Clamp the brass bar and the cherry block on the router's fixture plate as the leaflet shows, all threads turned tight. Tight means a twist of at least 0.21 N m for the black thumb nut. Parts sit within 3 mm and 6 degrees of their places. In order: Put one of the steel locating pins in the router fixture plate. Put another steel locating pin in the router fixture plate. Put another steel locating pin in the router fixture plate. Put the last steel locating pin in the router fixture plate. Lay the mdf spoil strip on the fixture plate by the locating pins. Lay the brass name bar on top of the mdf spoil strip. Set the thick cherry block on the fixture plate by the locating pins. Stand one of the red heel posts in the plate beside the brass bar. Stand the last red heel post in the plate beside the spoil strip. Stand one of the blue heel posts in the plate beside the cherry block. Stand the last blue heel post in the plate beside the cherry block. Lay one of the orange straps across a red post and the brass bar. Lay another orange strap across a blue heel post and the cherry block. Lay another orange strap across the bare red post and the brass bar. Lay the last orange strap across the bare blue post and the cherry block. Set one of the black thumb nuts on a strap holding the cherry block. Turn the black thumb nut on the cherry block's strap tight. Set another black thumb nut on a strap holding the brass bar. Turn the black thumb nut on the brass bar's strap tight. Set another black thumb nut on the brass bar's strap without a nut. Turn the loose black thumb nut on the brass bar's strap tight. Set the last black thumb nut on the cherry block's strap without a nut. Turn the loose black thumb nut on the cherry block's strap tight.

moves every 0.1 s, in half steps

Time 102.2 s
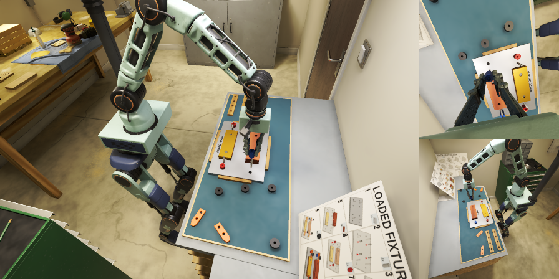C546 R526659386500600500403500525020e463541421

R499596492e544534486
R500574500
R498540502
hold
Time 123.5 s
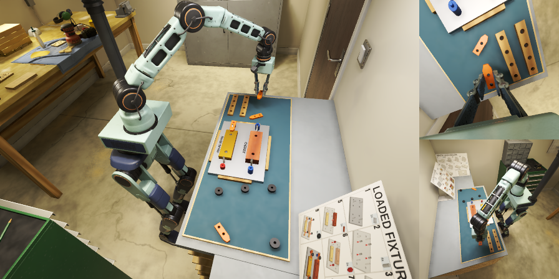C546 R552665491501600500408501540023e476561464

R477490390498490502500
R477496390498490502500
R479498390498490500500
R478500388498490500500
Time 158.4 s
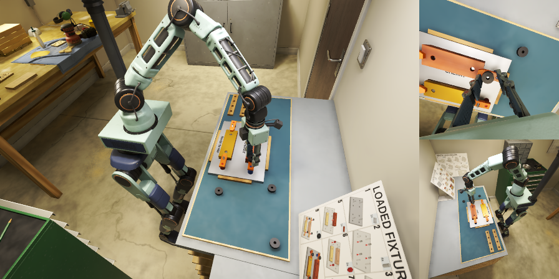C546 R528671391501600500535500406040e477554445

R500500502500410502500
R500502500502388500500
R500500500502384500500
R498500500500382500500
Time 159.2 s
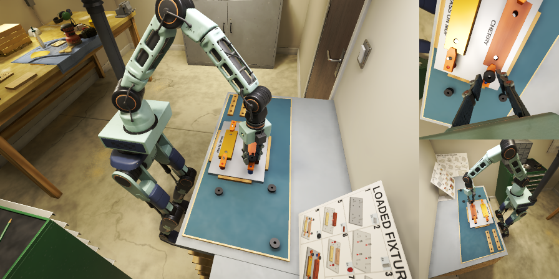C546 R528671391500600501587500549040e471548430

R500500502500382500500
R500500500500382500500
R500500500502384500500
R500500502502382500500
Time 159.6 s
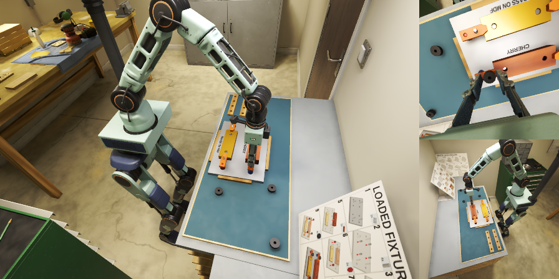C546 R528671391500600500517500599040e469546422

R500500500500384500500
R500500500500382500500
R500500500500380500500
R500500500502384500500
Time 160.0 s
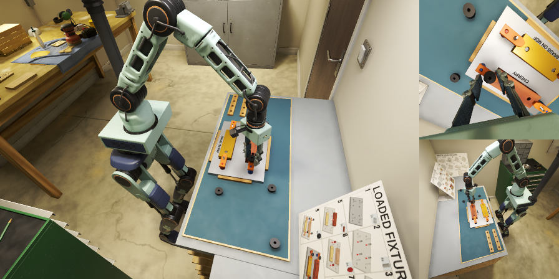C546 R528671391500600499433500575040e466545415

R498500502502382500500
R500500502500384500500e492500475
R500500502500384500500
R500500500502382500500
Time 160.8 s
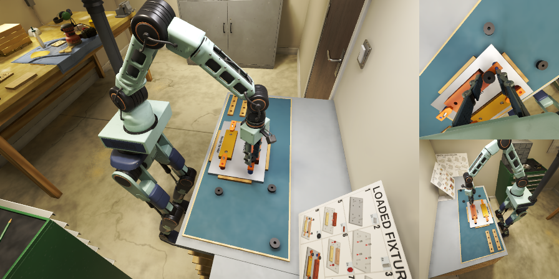C546 R528671391500600499441499419040e461546401

R500500500502392498486e487510460
R500500502502434498500e487510460
R500500500502488500500e491508473
R500500502500550500500
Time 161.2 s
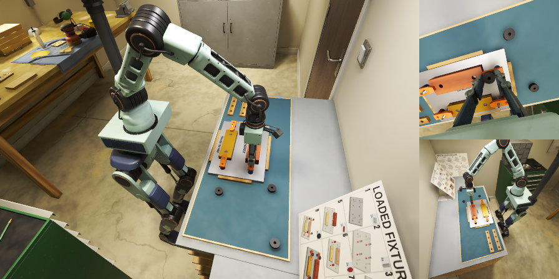C546 R528671391501600500470500405030e459548394

R500500502500594502500
R500500500500614502495
R500500500500616502500
R500500500498618502500
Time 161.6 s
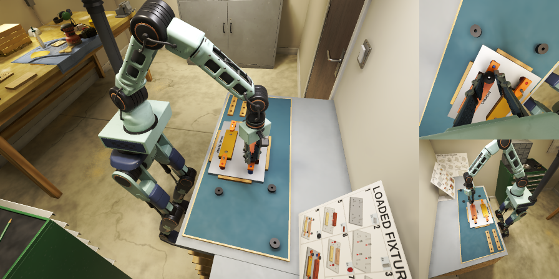C546 R528671391500600500413500450030e461546400

R500502500498616502500
R500502500498616502500
R500502500498616502500
R500502500498616502500
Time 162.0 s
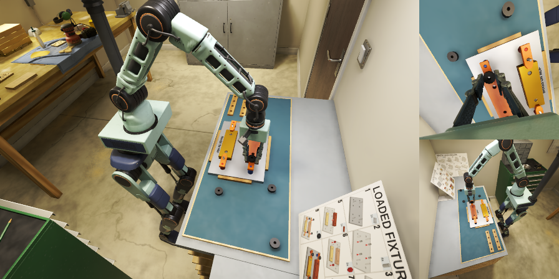C546 R528671391500600499411500545030e463545408

R500502500500618502500
R500502500500618502500
R500502500500616502500
R500502498500616502500
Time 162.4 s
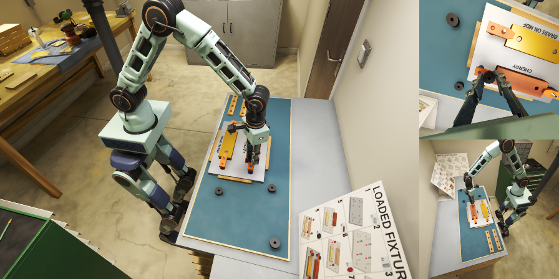C546 R528671391500600500479500598030e466545414

R500502498500618502500
R502500498498616502500
R502500498498618502500
R500500498498618500500
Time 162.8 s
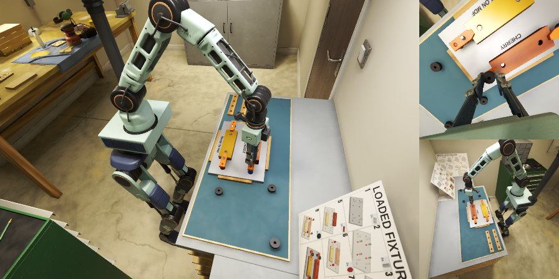C546 R528671391500600501562499579030e469546421

R500500498498616500500
R502500498498618500500
R501500496498618502500
R501500496498618502500
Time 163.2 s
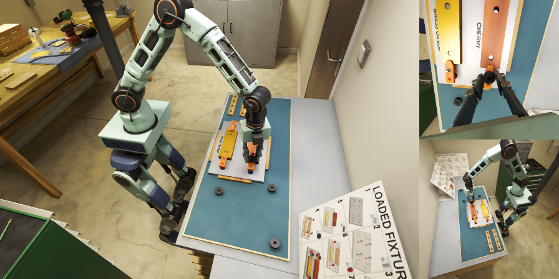C546 R528671391500600502600500501030e471547428

R501500496498616502500
R501500496498616500500
R501500496498616500500
R501500496498618502500
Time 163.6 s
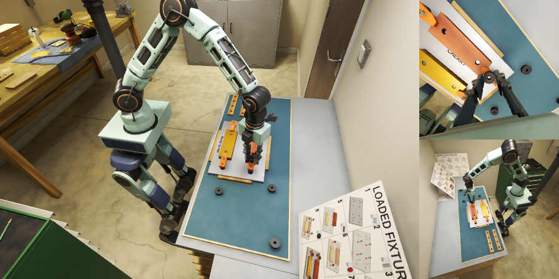C546 R528672391501600501564500423030e473549435

R501500496498608502500
R501500496498566500500
R501500496498522500500
hold
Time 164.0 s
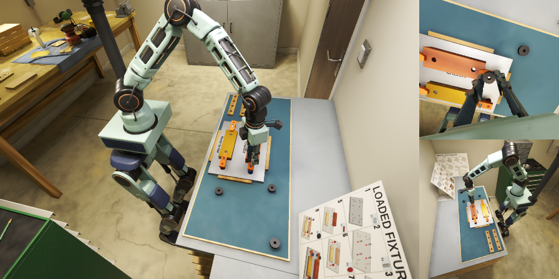C546 R528672391501600501528501404030e475552440

hold
R500500500500500500500
hold
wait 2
R500500498500496500510
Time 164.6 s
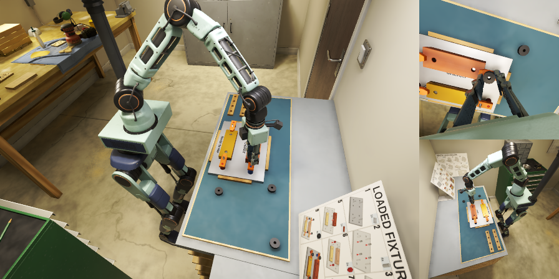C546 R528672391501600501527501404030e475552440

R501500496498488500500
R499500496498450500500
R498500500500410500500
R500500500502390500500
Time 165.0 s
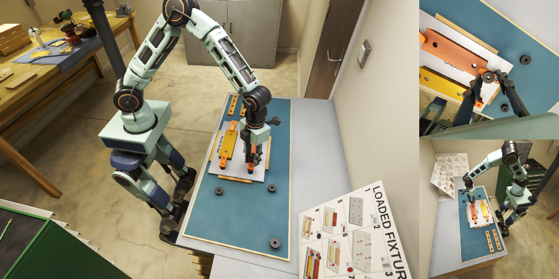C546 R528672391501600500560500420040e474550437

R500500500502384500500
R500500500500384500500
R500500500500384500500
R500500502502382500500
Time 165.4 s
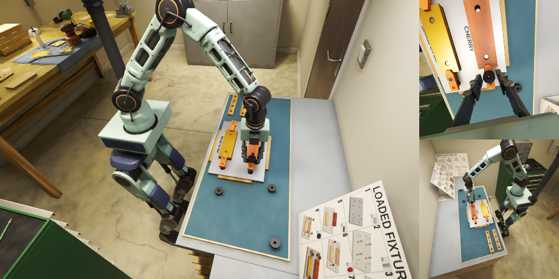C546 R528672391500600500600500496040e471547429

R500500500502384500500
R500500500500382500500
R500500502500384500500
R500500502500386500500
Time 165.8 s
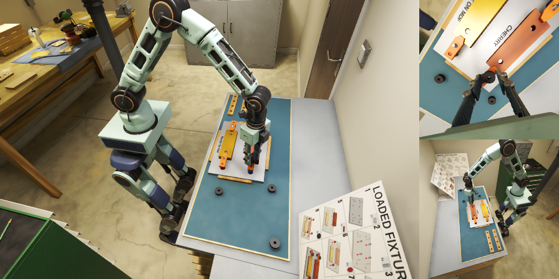C546 R528672391500600500566500575040e469546421

R500500500502384500500
R498500500502380500500
R500500500500382500500e492498475
R500500500500382500500
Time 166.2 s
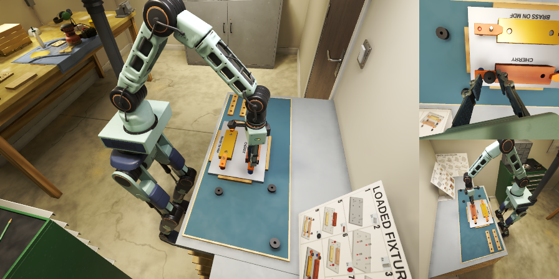C546 R528671391499600500484500599040e466545415

R500500502502382500500
R500500500502382500500
R500500500500382500500
R500500500500382498500
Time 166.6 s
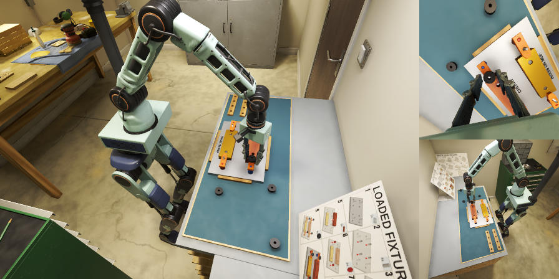C546 R528671391499600499413500549040e464545408

R498500500502382500500
R498500500502382500500
R502500500502382498500
R500500502500384498500
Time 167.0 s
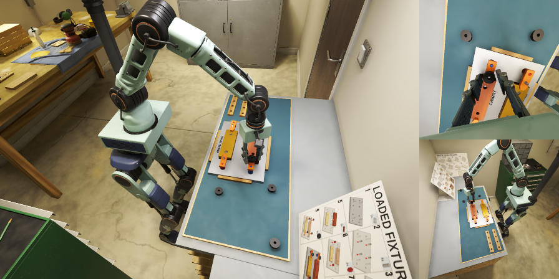C546 R528672391500600500407500462040e461546400

R500500500500384498500e489506473
R500500502502382500500
R500500500502390500486
R500500498500434498500
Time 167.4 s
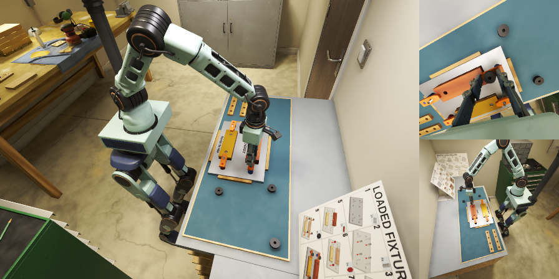C546 R528671391500600500468500405038e459548393

R500500500500488500500
R500500502500548500500
R500500502500594500500
R500500502500614502495
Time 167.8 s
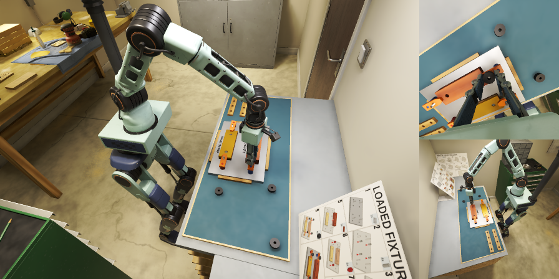C546 R528671391501600499443500418030e459547396

R500502500500616502500
R500502500498616502500
R500502500498616502500
R500502500498618502500
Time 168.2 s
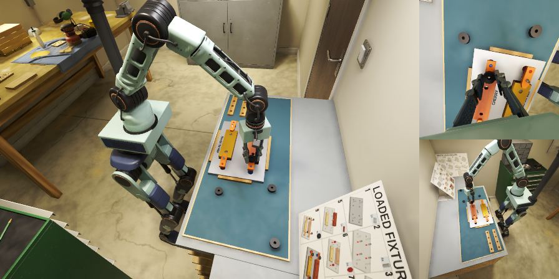C546 R528671391501600499400501491030e462546403

R500502500498616502500
R500502500500618502500
R500502500500618502500
R500502500500616502500
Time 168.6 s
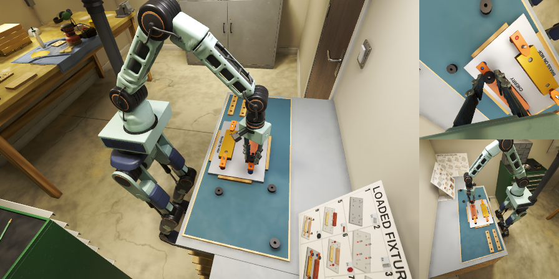C546 R528672391500600499431501572030e464545410

R500502500500616502500
R500502500500616502500
R502502498500616502500
R502502498500618502500
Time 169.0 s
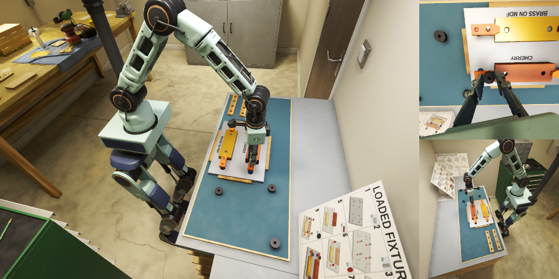C546 R528672391500600500511500599030e467545417

R502502498500618502500
R500502498498618500500
R500502498498616500500
R500502498498616500500
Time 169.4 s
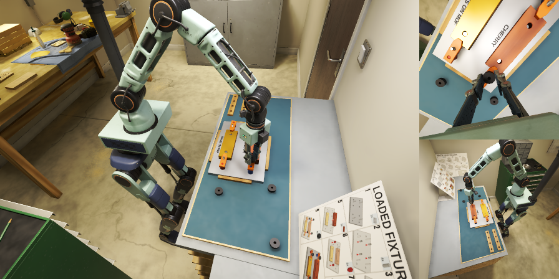C546 R528672391500600501584499554030e469546423

R501500496498616502500
R501500496498618502500
R501500496498618500500
R501500496498616500500
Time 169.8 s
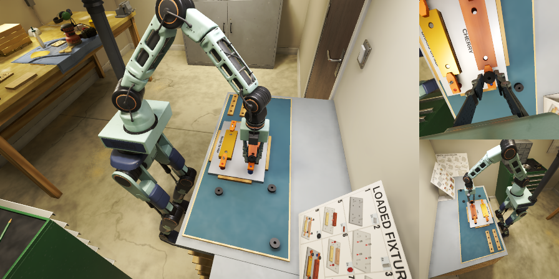C546 R528672391501600502595500469030e472548430

R501500496498616502500e518516546
R501500496498618502500
R501500496498608500500
R501500496498570500500
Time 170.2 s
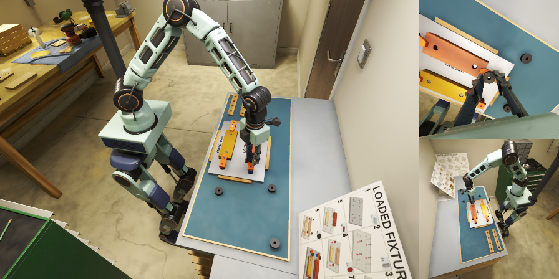C546 R528672391501600501539501408030e475551439

R501500496498526500500
hold
hold
R500500500500500500500
